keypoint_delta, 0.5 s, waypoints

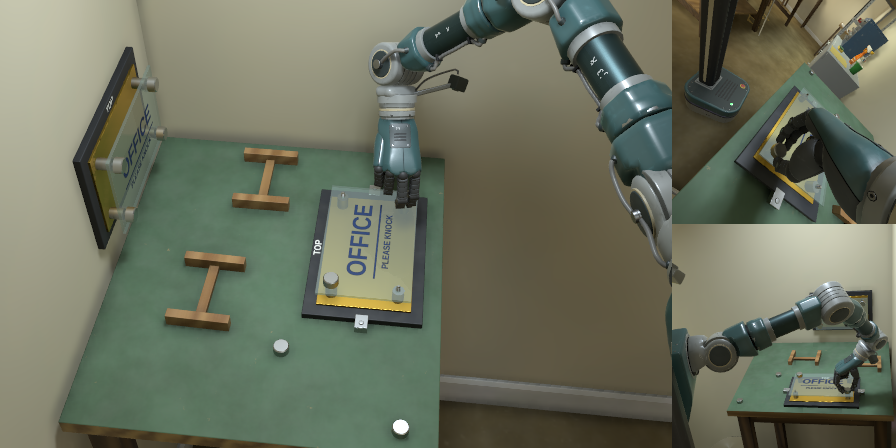R 127 1011 1013, 0 100 0, 4 0 -100, 17, tips 13 29 124, 23 64 124, 6 59 125, -10 41 64, -21 39 57. Base. Camera 1919, 1 73 68, 100 -1 0

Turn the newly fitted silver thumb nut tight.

R500499499521499472479499527t504516496i500497499m500492496r500500494l500501495 B500500500
